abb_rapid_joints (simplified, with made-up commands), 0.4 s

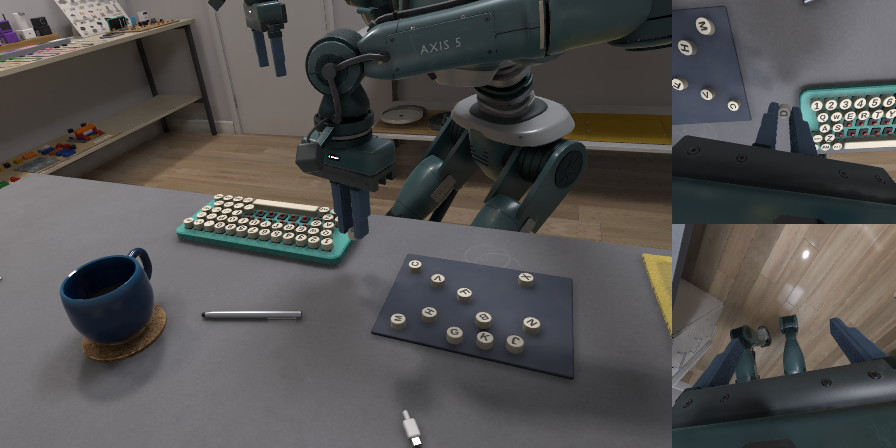R joints 108 46 -88 116 -72 98 -109, 382 -166 186, 0 0 -100, 0 -100 0, 110. L joints 108 63 -113 105 96 -81 65, 445 326 69, 1 0 -100, 43 -90 0, 16. Torso joints 251. Base. Camera 647 794 385, -30 -80 -52, -91 41 -10
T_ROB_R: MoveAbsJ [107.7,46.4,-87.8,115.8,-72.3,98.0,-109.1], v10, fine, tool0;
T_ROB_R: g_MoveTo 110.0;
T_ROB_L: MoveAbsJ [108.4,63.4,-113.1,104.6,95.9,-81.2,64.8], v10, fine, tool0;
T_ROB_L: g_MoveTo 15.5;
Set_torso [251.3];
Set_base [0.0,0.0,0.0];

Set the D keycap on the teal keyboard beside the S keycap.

T_ROB_R: MoveAbsJ [107.8,46.5,-87.7,115.8,-72.2,98.1,-109.1], v10, fine, tool0;
T_ROB_L: MoveAbsJ [106.3,55.6,-110.9,103.0,97.2,-80.5,32.6], v150, fine, tool0;
T_ROB_L: g_MoveTo 0.0;
Set_torso [250.0];
Set_base [-0.1,0.1,0.0];
